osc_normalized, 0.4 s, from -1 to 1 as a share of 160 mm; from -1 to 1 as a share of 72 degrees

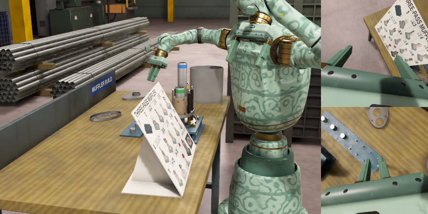R 461 -396 168, 48 16 -86, 30 -95 0, 20. L 442 448 389, 50 16 -85, 30 -95 0, 110. Base. Camera 1129 1540 602, -33 -90 -28, -94 35 -1

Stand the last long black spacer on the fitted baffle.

[-0.009, -0.051, -0.033, 0.007, -0.032, 0.009, 0.64, 0.000, 0.000, 0.000, 0.000, 0.000, 0.000, -1.00, 0.000, 0.000, 0.000]
